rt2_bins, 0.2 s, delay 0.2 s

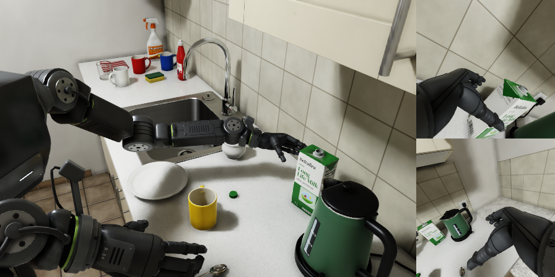R 473 -10 337, 11 79 -60, 98 -17 -4, 81, tips 13 -10 103, 18 89 104, 3 90 105, -11 90 102, -24 88 86. L 594 551 150, 81 -54 -23, -56 -83 1, 81, tips 13 10 103, 18 -89 104, 3 -90 105, -11 -90 102, -24 -88 86. Camera 640 -293 706, -30 79 -53, 94 35 -1

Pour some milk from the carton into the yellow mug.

0 128 128 128 128 128 128 0 128 128 128 128 128 128 128 128 128 128 128 128 128 128 128 128 128 128 128 128 128 0 128 128 128 128 128 128 128 128 128 128 128 128 128 128 128
